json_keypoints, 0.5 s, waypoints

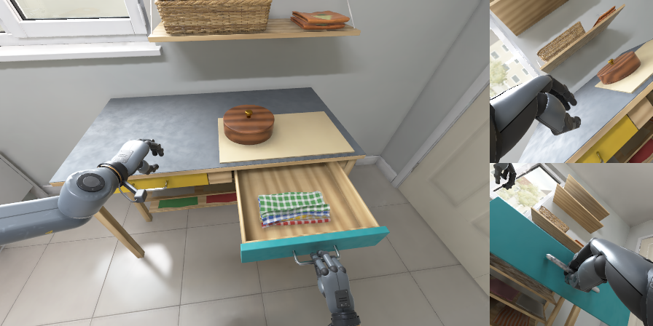R 350 -211 703, 90 11 -43, 43 5 90, 0, tips 16 39 123, 24 49 124, 6 49 121, -13 40 62. L 559 264 906, 58 -9 -81, -81 12 -58, 23, tips 17 -27 123, 25 -67 125, 6 -67 124, -13 -40 67. Base. Head 0 45. Camera 131 0 1319, 71 0 -71, 0 -100 0
{"right": {"points": [242.5, -223.6, 754.7, 345.8, -211.4, 694.1, 354.4, -210.4, 712.1], "thumb": [15.8, 39.3, 122.9], "index": [23.6, 48.8, 123.6], "middle": [5.6, 48.9, 121.1], "ring": [-13.2, 40.3, 61.7]}, "left": {"points": [489.5, 274.3, 1003.2, 541.1, 266.5, 893.1, 575.9, 261.5, 918.2], "thumb": [16.8, -27.2, 123.3], "index": [25.3, -67.1, 125.1], "middle": [5.6, -66.6, 124.5], "ring": [-13.1, -40.2, 66.6]}, "base": [0.0, 0.0, 0.000], "head": [-0.002, 0.785]}

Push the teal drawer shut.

{"right": {"points": [295.5, -217.0, 755.6, 400.0, -204.8, 696.9, 408.2, -203.8, 715.1], "thumb": [18.6, 57.2, 116.0], "index": [22.6, 41.9, 120.6], "middle": [5.6, 47.0, 119.7], "ring": [-13.3, 41.3, 57.5]}, "left": {"points": [489.4, 274.3, 1003.4, 540.9, 266.5, 893.1, 575.9, 261.4, 918.4], "thumb": [16.7, -27.3, 123.3], "index": [25.6, -67.6, 124.4], "ring": [-13.3, -40.2, 66.6]}, "head": [0.000, 0.785]}
